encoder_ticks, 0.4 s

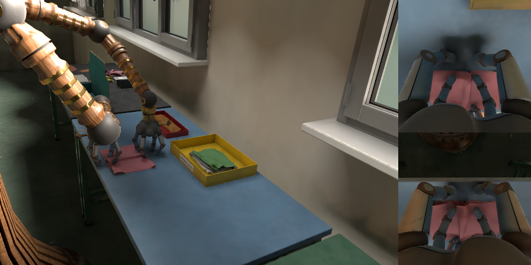R joints 18 34 -99 94 33 -87 37, 418 123 18, 1 0 -100, 71 70 1, 67, tips 0 -41 179, 43 0 179, 1 46 178, -46 -1 178. L joints 24 75 -130 80 78 -49 -159, 643 122 19, 0 0 -100, 70 -71 0, 68, tips 0 41 179, 43 0 179, 1 -47 178, -45 1 179. Torso joints 549. Base. Camera 93 -1316 808, 46 79 -40, 87 -48 6
2258,2439,916,3113,2424,1053,2464,67,0,-41,179,43,0,179,1,46,178,-46,-1,178,2320,2898,564,2961,2935,1496,241,68,0,41,179,43,0,179,1,-47,178,-45,1,179,549,0,0,2048

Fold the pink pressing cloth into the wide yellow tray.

2252,2441,925,3101,2432,1056,2456,54,0,-33,179,35,0,179,0,40,179,-39,0,179,2324,2896,560,2970,2921,1500,255,54,0,32,179,35,0,179,0,-40,179,-38,0,179,549,0,0,2048
